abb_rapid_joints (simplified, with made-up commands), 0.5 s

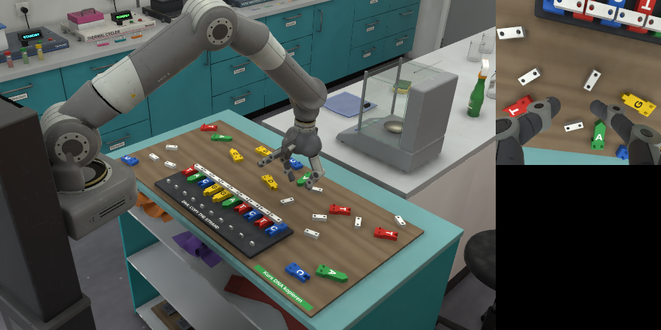R joints 31 52 12 85 -25 53 -117, 639 -227 108, -1 4 -100, 3 100 4, 39, tips 0 -36 176, 30 125 157, 0 26 178, -30 125 157. Torso joints 881. Base. Camera -447 -903 945, 66 53 -53, 63 -78 0
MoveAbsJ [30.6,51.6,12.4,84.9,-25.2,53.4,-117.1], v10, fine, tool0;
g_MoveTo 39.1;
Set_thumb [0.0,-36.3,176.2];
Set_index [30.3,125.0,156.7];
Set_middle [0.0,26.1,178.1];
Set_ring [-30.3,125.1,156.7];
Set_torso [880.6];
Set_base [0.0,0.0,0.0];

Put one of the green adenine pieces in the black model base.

MoveAbsJ [24.5,59.7,12.3,69.3,-26.8,61.7,-116.2], v200, fine, tool0;
g_MoveTo 32.7;
Set_thumb [0.0,-32.4,175.8];
Set_index [30.3,125.1,156.6];
Set_middle [0.0,25.6,177.7];
Set_base [-0.2,0.0,0.0];
